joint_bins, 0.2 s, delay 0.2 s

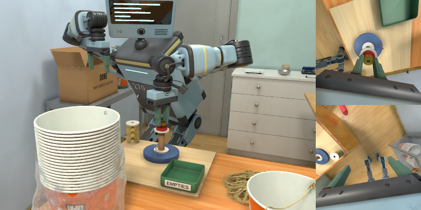R joints 153 8 -83 87 118 -101 84, 431 29 294, 0 0 -100, 0 -100 0, 110. L joints 11 111 25 112 108 -83 -64, 440 428 145, 1 0 -100, 100 -8 1, 27. Torso joints 294. Base. Camera 1157 1096 485, -69 -67 -27, -70 72 2

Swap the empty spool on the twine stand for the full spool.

128 128 128 128 128 128 128 255 133 132 119 127 133 133 216 0 128 128 128 128
